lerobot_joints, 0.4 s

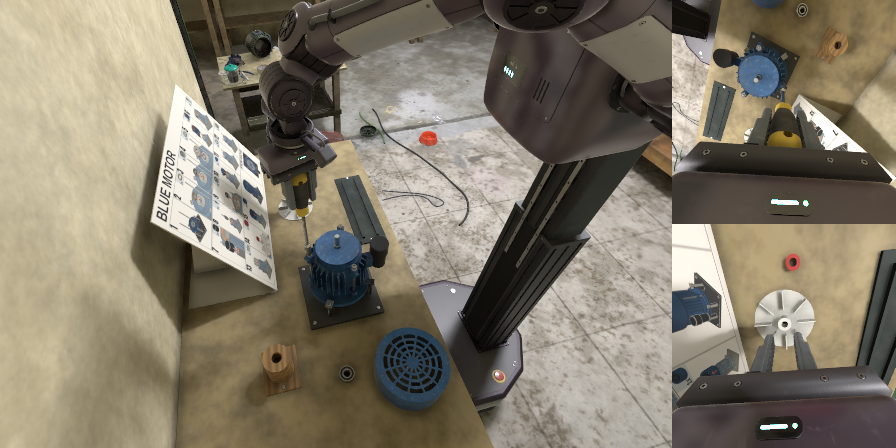R joints 77 37 -121 60 -51 9 30, 537 -334 84, 0 0 -100, -100 0 0, 26. L joints 122 -2 -132 80 -53 38 -77, 536 0 365, 1 2 -100, 94 34 1, 33. Torso joints 911. Base. Camera 570 475 821, -13 -65 -75, -97 23 -3
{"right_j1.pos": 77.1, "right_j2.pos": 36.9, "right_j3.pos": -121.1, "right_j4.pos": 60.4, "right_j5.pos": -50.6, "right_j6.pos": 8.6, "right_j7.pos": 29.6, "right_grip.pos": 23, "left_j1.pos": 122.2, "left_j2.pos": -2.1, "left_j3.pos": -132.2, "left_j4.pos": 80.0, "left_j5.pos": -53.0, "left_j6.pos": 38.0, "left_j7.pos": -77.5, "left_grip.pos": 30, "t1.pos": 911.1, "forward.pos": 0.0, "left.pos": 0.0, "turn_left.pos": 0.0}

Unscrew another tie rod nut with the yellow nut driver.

{"right_j1.pos": 77.1, "right_j2.pos": 36.9, "right_j3.pos": -121.1, "right_j4.pos": 60.4, "right_j5.pos": -50.6, "right_j6.pos": 8.6, "right_j7.pos": 29.6, "right_grip.pos": 23, "left_j1.pos": 123.9, "left_j2.pos": -2.8, "left_j3.pos": -134.9, "left_j4.pos": 81.1, "left_j5.pos": -48.1, "left_j6.pos": 38.7, "left_j7.pos": -129.7, "left_grip.pos": 0, "t1.pos": 911.3, "forward.pos": 0.0, "left.pos": -0.1, "turn_left.pos": 0.0}
